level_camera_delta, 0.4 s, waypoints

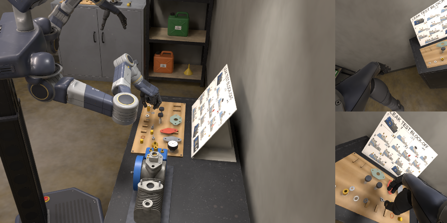R -49 771 1233, 0 100 -1, 99 -1 -14, 27, tips 15 26 125, 24 68 125, 6 68 125, -10 40 66, -22 39 59. L -259 528 1594, 0 100 0, -95 0 -32, 96, tips 15 12 123, 21 -106 124, 4 -106 125, -13 -107 122, -28 -104 102. Base. Camera 887, 2 55 84, 100 -4 0

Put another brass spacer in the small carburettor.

R487554616501513500501t500500500i500500500m500500499r500500500l501500500 L500501501500500500500 B500500500
